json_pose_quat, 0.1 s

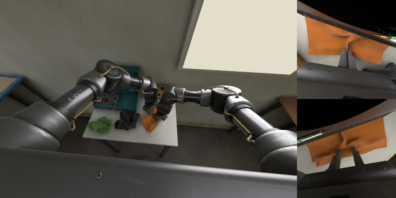R 460 -39 16, 9 9 -99, 73 -68 0, 34. L 508 18 14, -4 -6 -100, -79 62 0, 3. Base. Head 5 55. Camera 121 6 742, 57 5 -82, 9 -100 0
{"right": {"position": [0.460, -0.039, 0.016], "rotation": [0.024, -0.915, -0.397, -0.060], "gripper": 0.034}, "left": {"position": [0.508, 0.018, 0.014], "rotation": [0.033, 0.437, -0.899, 0.017], "gripper": 0.003}, "base": [0.000, 0.000, 0.000], "head": [0.086, 0.959]}

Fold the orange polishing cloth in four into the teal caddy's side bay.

{"right": {"position": [0.460, -0.038, 0.015], "rotation": [0.026, -0.916, -0.397, -0.056], "gripper": 0.036}, "left": {"position": [0.507, 0.018, 0.012], "rotation": [0.033, 0.438, -0.898, 0.015], "gripper": 0.000}, "head": [0.087, 0.959]}
